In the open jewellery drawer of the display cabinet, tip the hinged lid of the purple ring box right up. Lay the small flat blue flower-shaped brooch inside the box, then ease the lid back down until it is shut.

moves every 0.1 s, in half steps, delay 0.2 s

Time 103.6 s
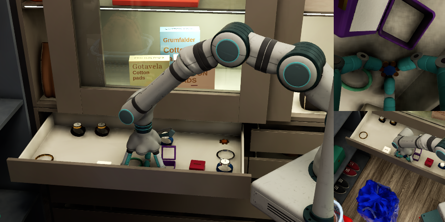C528 R481753605500600500487500401032t500474662i523514661m478513661e547615556

Ri496498497
Rt500503499i496498498
hold
hold
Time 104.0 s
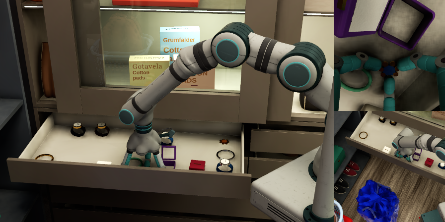C528 R481754605500600500487500401032t500474661i522513660m478512661e547615556

R500494500
R500488500
R500482500
R500480500
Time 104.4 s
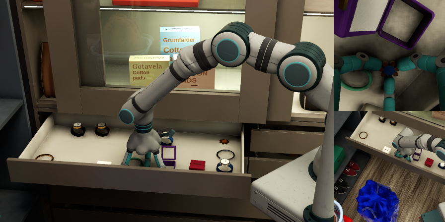C528 R481753605500600500487500401031t500474661i522513660m478512661e547614556

R500474500
R500468500
R500460500
R500456500
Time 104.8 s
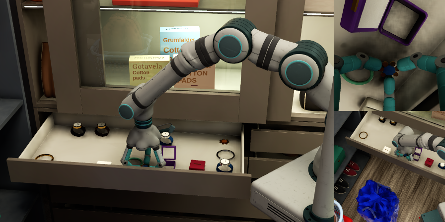C528 R481748605500600500487500401031t500474661i522513660m478512661e548611555

R500470500
hold
hold
hold
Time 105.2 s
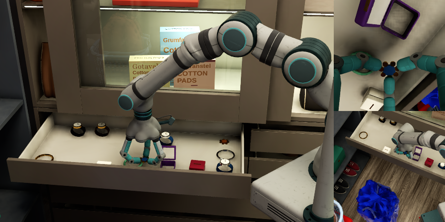C528 R481741605500600500487500401031t500474661i522513660m478512661e550607554

R502492500
R506482501
R510470500500498500500
R514464499500494500500
R516468498500486500500
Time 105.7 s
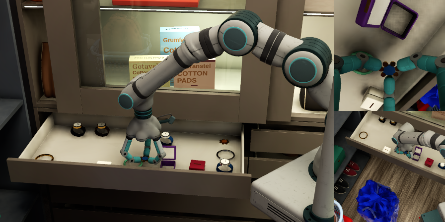C528 R482739605500600500487500401031t500474661i522513660m478512661e551605554

R518476500502478500500
R520486499501470498500
R518494498500466498500
R520498497500464500500
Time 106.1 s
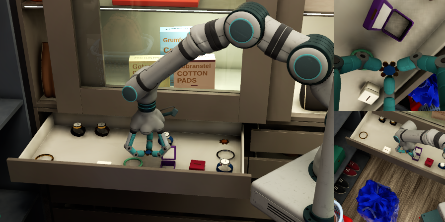C528 R485733605500600500497500400031t500474661i522513660m478512661e555599553

R520498499502464500500
R520498499502464500500
R518498500501464498500
R520498499501464498500
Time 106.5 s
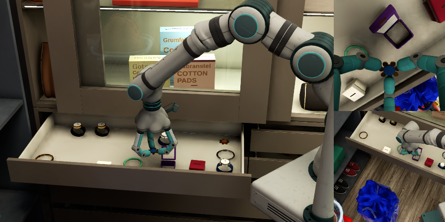C528 R489732605500600501524501403031t500474661i522513660m478512661e557597552

R518498500500464500500
R518498500500464500500
R520498499502466500500
R520498499502466500500
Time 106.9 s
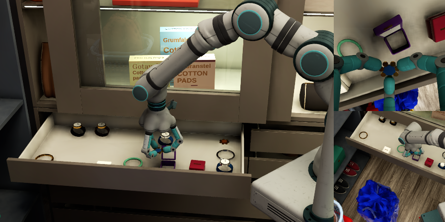C528 R494731605500600502550501413031t500474661i522513660m478512661e559594552

R520500499500464498500
R519500502500466500500
R517502504502470500500t500503498i496499498m504497497e503486503
R510504506502480500500e492486508
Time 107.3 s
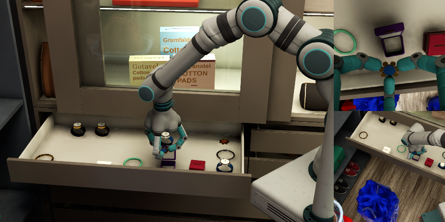C528 R498731605500600503571502430031t500474661i522513660m478512661e562592551

R504508507500488500500e488492511
R504512507500492498500e488498511
R506518509501494498500
R505524513
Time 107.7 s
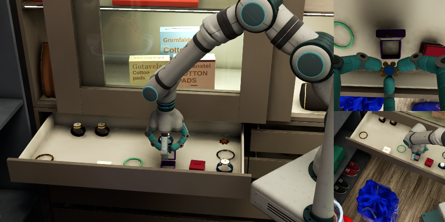C528 R500732606500600503582502443031t500474661i522513660m478512660e561589552

R501522514
R501516512
R500512508
hold
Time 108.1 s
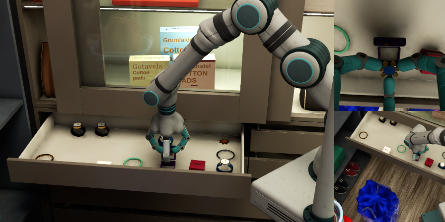C528 R501737608501600504584501445031t500474661i522513660m478512660e559592555

hold
hold
hold
hold
